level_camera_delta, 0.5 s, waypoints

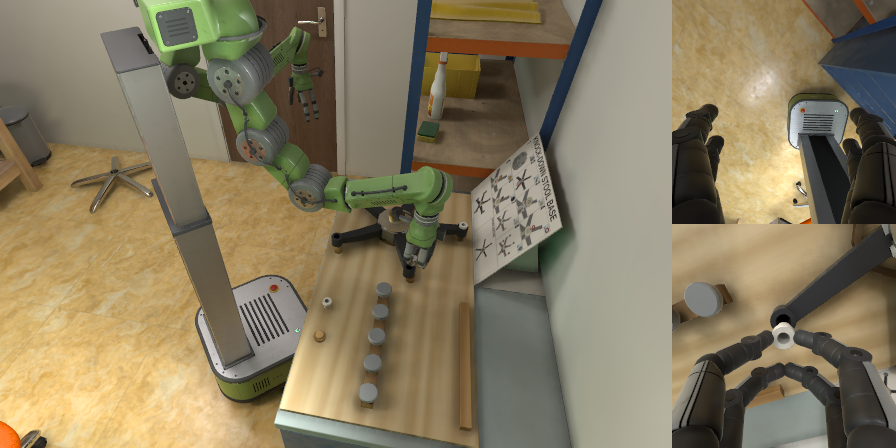R 204 878 767, 0 100 0, 52 0 85, 17, tips 18 -17 146, 18 17 146, -18 6 142, -18 -6 142. L -141 827 1490, 0 100 0, 48 0 -88, 126, tips 18 74 147, 18 -74 147, -18 -74 147, -18 74 147. Base. Camera 991, -1 70 72, 100 2 0

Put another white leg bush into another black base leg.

R496516502500500500485t500514494i500480492m500492496r500507496 L500500500i500500500m500500500 B500500500
